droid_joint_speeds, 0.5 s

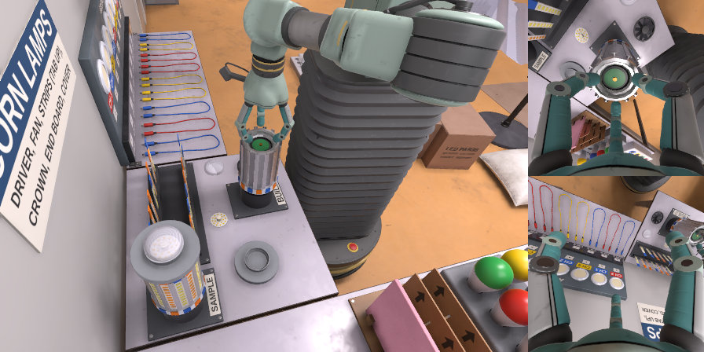R joints 128 4 -101 54 -104 134 92, 522 -22 1239, 0 0 -100, 0 100 0, 142, tips 0 -82 147, 71 41 147, -71 41 147. L joints -47 122 51 127 -101 91 -57, 376 296 1000, 0 0 -100, 1 -100 0, 53, tips 0 34 147, 30 -17 147, -30 -17 146. Torso joints 341. Base. Camera 450 822 1449, -11 -66 -75, -99 9 7

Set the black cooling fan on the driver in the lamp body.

[0.00, 0.00, 0.00, 0.00, 0.00, 0.00, 0.00, 0.00, 0.000, 0.000, 0.000, 0.000, 0.000, 0.000, 0.000, 0.000, 0.000, 0.06, 0.01, 0.00, -0.02, 0.05, 0.04, -0.05, 0.61, 0.000, 0.002, 0.000, 0.000, 0.000, 0.000, -0.002, -0.001, 0.000, 0.000, 0.000, 0.000, 0.000]
